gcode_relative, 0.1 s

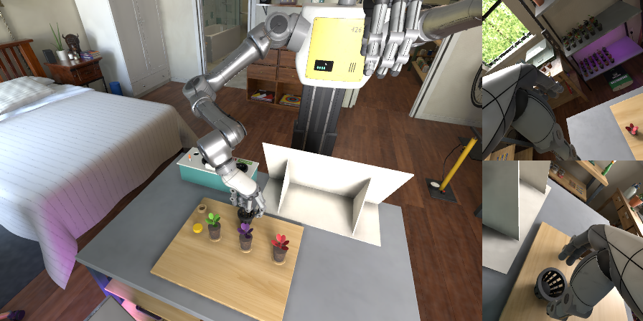R 615 -248 86, 0 0 -100, 34 94 0, 69, tips 12 8 134, 25 94 136, 7 94 136, -11 43 71. L 675 -34 573, 0 0 -100, -100 0 0, 104, tips 9 10 133, 25 -112 135, 6 -113 135, -11 -113 131. Base. Camera 1154 -154 681, -78 -17 -60, -21 98 0

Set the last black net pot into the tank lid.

T1 G91 G1 X-0.1 Y-0.5 Z-6.2 A0.0 B0.0 C0.0 S69.8
